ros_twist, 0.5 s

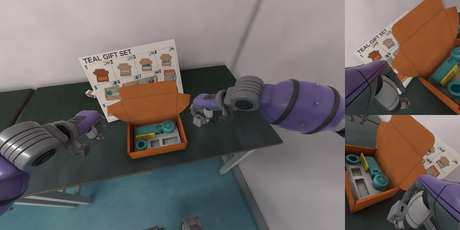R 441 -182 120, 0 -1 -100, 83 56 0, 19, tips 15 23 124, 16 70 125, 7 45 63, -10 43 55. L 437 180 143, 14 -4 -99, -96 26 -14, 6, tips 15 -32 124, 16 -63 125, 6 -43 74, -10 -40 66. Base. Head -11 53. Camera 157 -15 558, 58 -12 -80, -20 -98 0

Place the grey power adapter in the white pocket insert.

right_twist: {linear: {x: -0.033, y: 0.219, z: 0.024}, angular: {x: 0.01, y: 0.00, z: 1.24}}
right_gripper: {position: 0.004}
right_thumb: {thumb_x: 0.000, thumb_y: 0.000, thumb_z: 0.000}
right_index: {index_x: 0.000, index_y: 0.000, index_z: 0.000}
right_middle: {middle_x: 0.000, middle_y: 0.000, middle_z: 0.000}
right_ring: {ring_x: 0.000, ring_y: 0.000, ring_z: 0.000}
left_twist: {linear: {x: 0.000, y: 0.000, z: 0.000}, angular: {x: 0.00, y: 0.00, z: 0.00}}
left_gripper: {position: 0.006}
left_thumb: {thumb_x: 0.000, thumb_y: 0.000, thumb_z: 0.000}
left_index: {index_x: 0.000, index_y: 0.000, index_z: 0.000}
left_middle: {middle_x: 0.000, middle_y: 0.000, middle_z: 0.000}
left_ring: {ring_x: 0.000, ring_y: 0.000, ring_z: 0.000}
cmd_vel: {linear: {x: 0.000, y: 0.000}, angular: {z: 0.000}}
head: {pan: 0.00, tilt: 0.00}
